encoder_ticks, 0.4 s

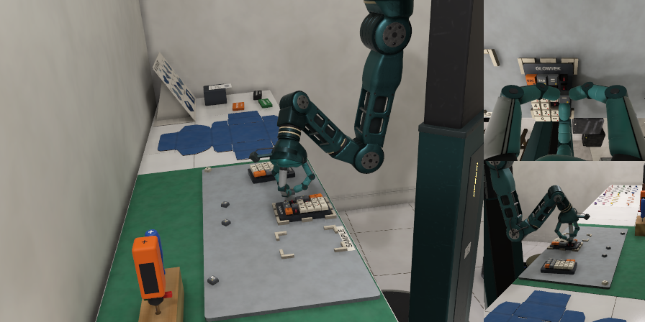R joints -50 3 137 35 -111 145, 221 258 56, 0 0 -100, 28 -96 0, 17, tips 0 -17 137, 15 9 137, -14 8 136. Torso joints 617. Base. Camera -482 1188 663, 63 -67 -39, -75 -65 -9
1481,2084,3602,2444,788,3699,17,0,-17,137,15,9,137,-14,8,136,617,0,0,2048

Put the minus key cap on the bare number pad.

1479,2068,3590,2441,809,3680,2,0,-11,134,8,1,130,-10,5,133,617,0,0,2048
